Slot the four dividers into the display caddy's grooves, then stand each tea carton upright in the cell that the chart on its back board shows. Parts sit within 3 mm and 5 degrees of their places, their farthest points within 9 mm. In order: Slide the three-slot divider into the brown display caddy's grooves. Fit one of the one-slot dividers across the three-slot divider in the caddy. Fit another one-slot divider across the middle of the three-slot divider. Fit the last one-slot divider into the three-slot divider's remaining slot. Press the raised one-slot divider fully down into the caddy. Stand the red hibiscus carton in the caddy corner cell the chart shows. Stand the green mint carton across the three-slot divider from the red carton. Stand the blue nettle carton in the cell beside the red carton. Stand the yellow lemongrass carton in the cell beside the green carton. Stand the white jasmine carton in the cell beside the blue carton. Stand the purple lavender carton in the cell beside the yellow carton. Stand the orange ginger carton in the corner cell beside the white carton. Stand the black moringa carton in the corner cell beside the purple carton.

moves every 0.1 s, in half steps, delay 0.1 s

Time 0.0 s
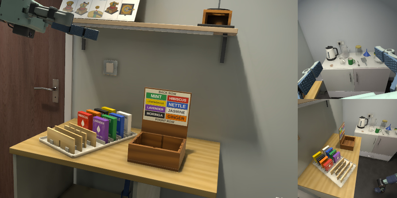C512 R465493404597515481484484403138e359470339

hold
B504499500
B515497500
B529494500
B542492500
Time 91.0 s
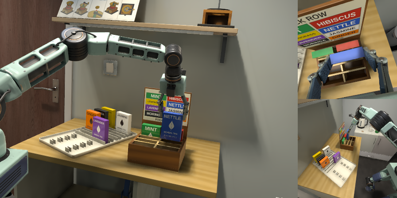C512 R532571527512589544596500473086e436505488

hold
hold
R499506501501500501500
R499516501
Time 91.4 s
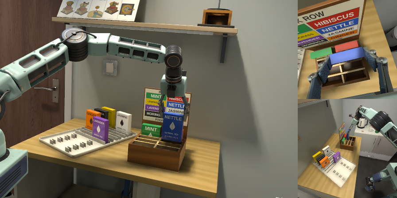C512 R533572527513589544596500473086e437506488

R500530500501498501500
R500542500
R501550499
R500550500
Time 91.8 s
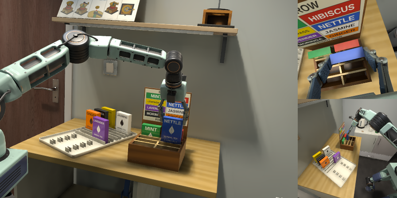C512 R533578527511589545597501474086e438508489

R499548501
R500544500
R500534500
R500520500
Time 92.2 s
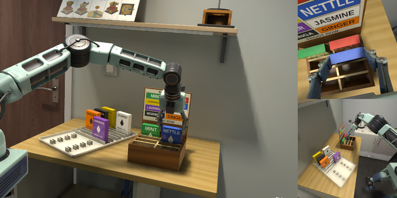C512 R533590527511589545597501474086e438512490

R499508499
hold
hold
hold
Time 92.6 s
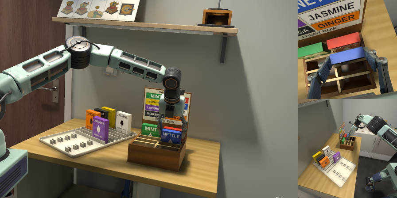C512 R533591527511589545596501474086e438512491

R500500500500500500513
hold
hold
hold
R500492500
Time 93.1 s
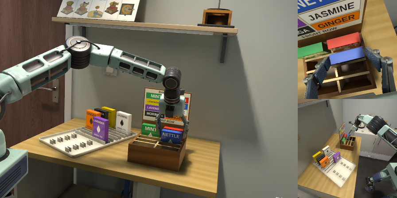C512 R533591527511589545596501474099e438512491

R500480500
R499470501
R494466503
R477468513
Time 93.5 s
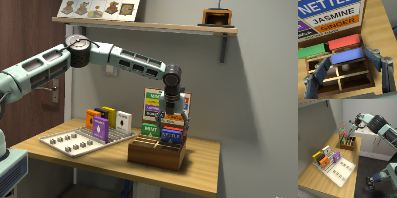C512 R532587527511589545596501474099e437510490

R452476525500502500500e451476520
R429486535500506500503e428472530
R414490542500508500500e411468530
R409492545500512500500
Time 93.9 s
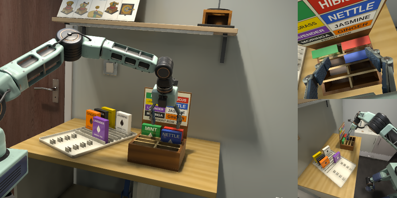C512 R520582533513588545596501471101e423503495

R407496546499512501500
R410498547499512501500
R413500549499512501500
R412498555500514500500
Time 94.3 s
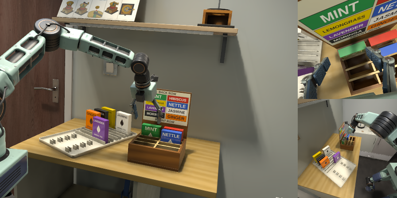C512 R500581543517589543592501462102e402498498

R414500559500514500500e412502513
R418498561497512500500e416512511
R419500565497512500500e423516510
R424500568500514500500e432520508
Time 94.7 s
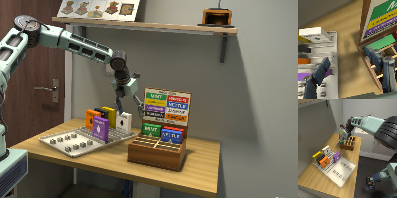C512 R481581556522589540588500453102e383499500

R428498573500514500500e439524510
R431498579500512500500e448532512
R436498582500512500500e458538514
R442498585500512500500e469542517
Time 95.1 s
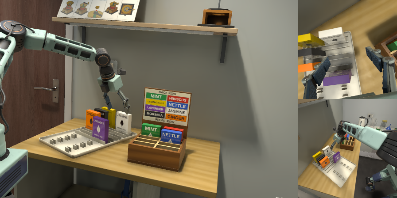C512 R465581573526589537583500444102e371506503

R448496588501508501500e485542519
R452498592501504501500e499544520
R459500594e516542521
R466504596501500499500
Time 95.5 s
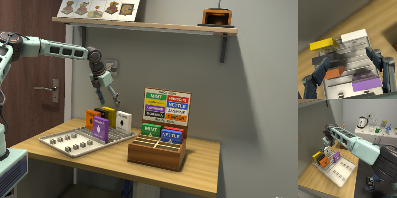C512 R454580592527589535579500439102e371516508

R473508592
R481512574
R491514546
R496510525
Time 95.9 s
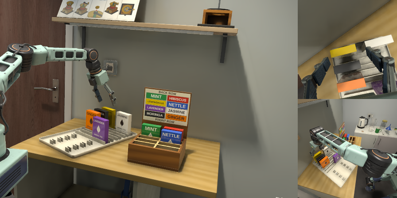C512 R448583609528589535579499439102e380525512

hold
hold
hold
hold
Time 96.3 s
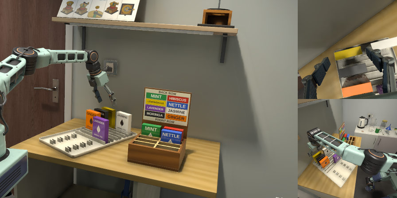C512 R448583611528589536579500439102e380526512

R501510501
R504520502
R506534503501500501500
R507540505
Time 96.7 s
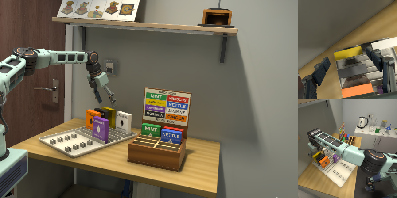C512 R448586612528589536579500439102e381527513

R504536504
R503524503
R501510501
hold
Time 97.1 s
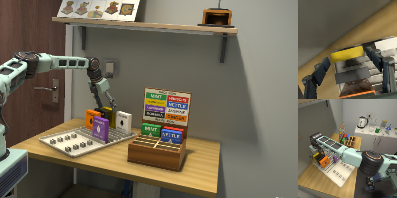C512 R449593613527589537579501439102e381530514

hold
R500500500500500500486
hold
hold
hold
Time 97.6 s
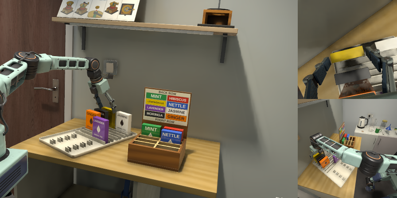C512 R449593613527589537579501439089e381530514

R500500500500500500496
hold
R500502500500500500496
hold
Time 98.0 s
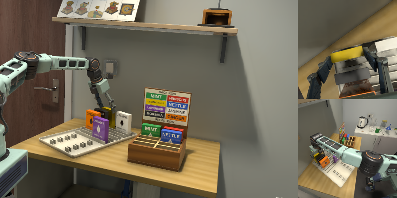C512 R449593613527589537579501439086e381530514

R500500500
R500488500
R500470500
R501446499
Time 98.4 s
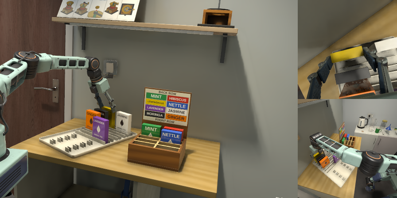C512 R449592613527589537579501439086e381530513

R501428499
R500412500
R499404499
R503414492
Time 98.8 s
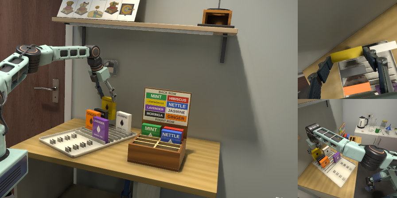C512 R449572612527589537579501439086e386521511

R507434481
R515450454500498500500
R524460425500496500500
R530472405500490500500
